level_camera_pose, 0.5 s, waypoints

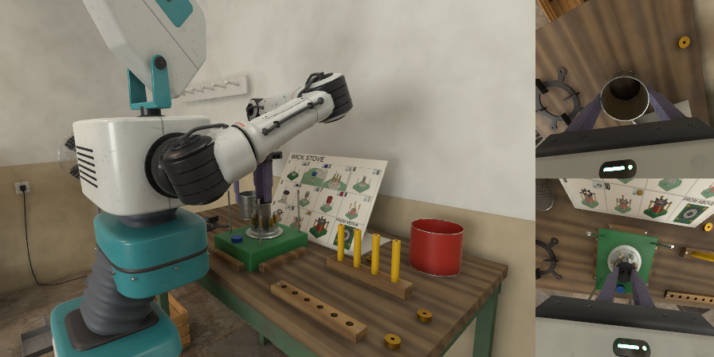R -20 228 922, 0 100 0, 64 0 -77, 29. L -84 319 1269, 0 100 0, 91 0 42, 97. Base. Camera 398, -1 18 98, 100 3 0
R495557480500600500564500423029 L479580567500600500591500542097 B500500500

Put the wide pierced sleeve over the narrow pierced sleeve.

R495557480500600500564500423092 L479580567500600500591500542087
